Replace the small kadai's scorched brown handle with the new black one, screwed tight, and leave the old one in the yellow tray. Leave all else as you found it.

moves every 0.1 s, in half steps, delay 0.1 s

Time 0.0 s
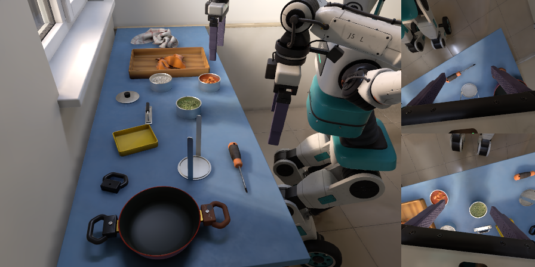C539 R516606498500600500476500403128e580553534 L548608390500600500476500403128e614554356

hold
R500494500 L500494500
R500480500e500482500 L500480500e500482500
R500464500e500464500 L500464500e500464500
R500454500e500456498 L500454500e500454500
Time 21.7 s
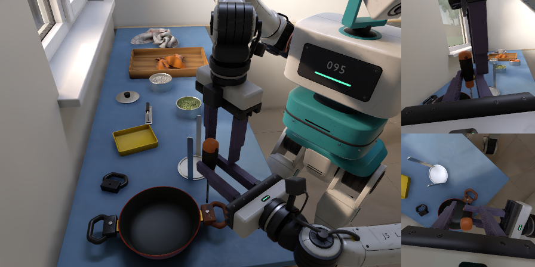C539 R511603360500600502562502422064e518537435 L505608358438507578578500562032e621599316

R475502478 L500500500500500502500
R486500489
hold
hold
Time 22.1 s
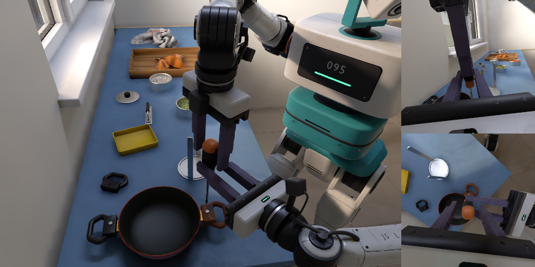C539 R506603356500600503562502422064e519542428 L505608358438506578578500562032e621599316

hold
R498500500500500500460
R500500500500500500460
R500500500500500500460
hold
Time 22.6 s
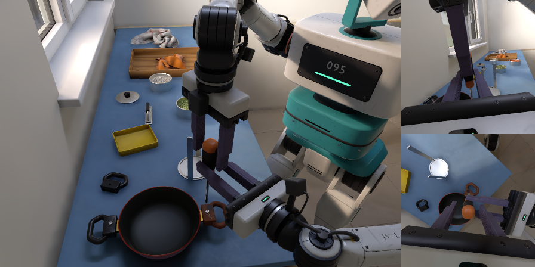C539 R506603356499600503562502422064e519543428 L505608358438506578578500562032e621599316

R500500500500500500460
R500500500500500500490
R500500500500500500490
R500500500500500500490
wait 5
L500500500500500500524
hold
hold
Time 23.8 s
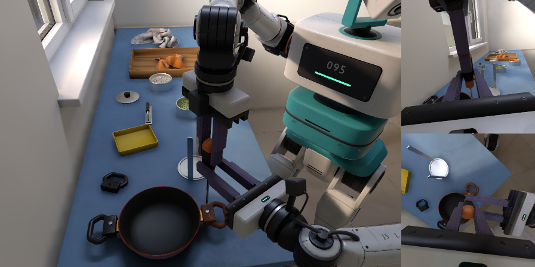C539 R506603356499600502563502422028e519543428 L505608358438506578578500562032e621599316

hold
hold
hold
L502500498
L510498488
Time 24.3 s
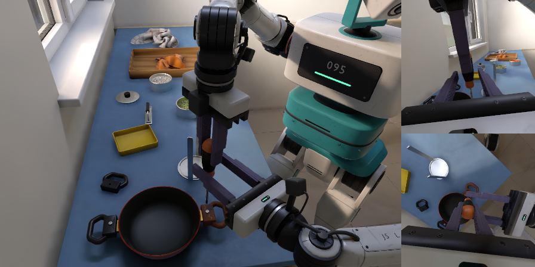C539 R506604356499600502563502422028e519543428 L505608358438506578578500562056e621599316

R500500500500502500500 L521500473498500498500
R500500500500506500500 L535506459495502497500
R498500502498518500500 L542520455489506496476e518482490
R498500502498542500500 L540550466476516491500
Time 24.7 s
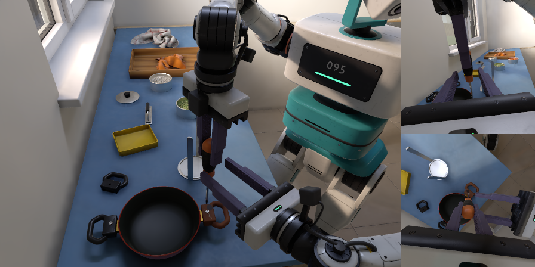C539 R506604356499600502560502420028e519543428 L510609351439509579579501561056e624598315

R498502502498566498500e505488507 L532578486462526483500
R500504500498588498500 L523602504453532479500
R500504502498604498500e497494507 L517614513448536476500
R500502500498610500500 L514614518448540476500
